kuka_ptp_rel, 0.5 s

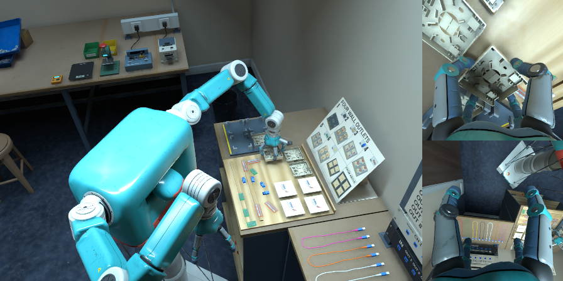R joints 96 53 -49 103 113 -115 -11, 382 -172 1314, 0 0 -100, 0 100 0, 126, tips 0 -73 123, 72 0 123, 0 72 123, -72 0 123. L joints 39 94 -87 91 -81 40 -51, 286 611 874, 0 1 -100, 60 -80 -1, 81, tips 0 47 123, 47 0 123, 0 -47 123, -47 0 123. Torso joints 567. Base. Camera 682 -598 2170, -38 62 -69, 88 47 -7

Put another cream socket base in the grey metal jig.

R: PTP_REL {A1 -0.03, A2 0.01, A3 0.00, A4 -0.05, A5 -0.03, A6 -0.01, A7 -0.08}
L: PTP_REL {A1 -9.00, A2 7.10, A3 0.42, A4 -6.33, A5 18.82, A6 -3.86, A7 -25.37}
L: GRIP(66.1)
